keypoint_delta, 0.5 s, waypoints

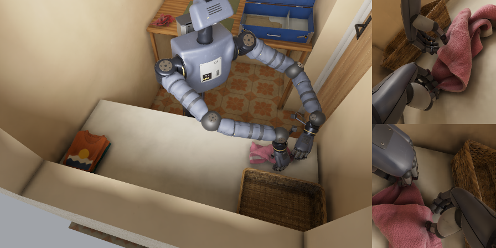R 408 1071 485, -18 95 25, 56 30 -77, 26, tips 15 26 124, 21 67 125, 4 66 125, -13 66 121, -27 68 109. L 523 1097 537, -5 100 -8, 53 9 85, 2, tips 17 -45 119, 21 -62 123, 4 -63 123, -13 -64 122, -28 -65 110. Base. Camera 1110, -5 82 56, 100 6 0

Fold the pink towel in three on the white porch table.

R499501502507504490492496510t500507500i500493500m500493500r500493500l500493500 L500501499498500499503501506t502483493i499516496m500509499r500505500l500504500 B500500501
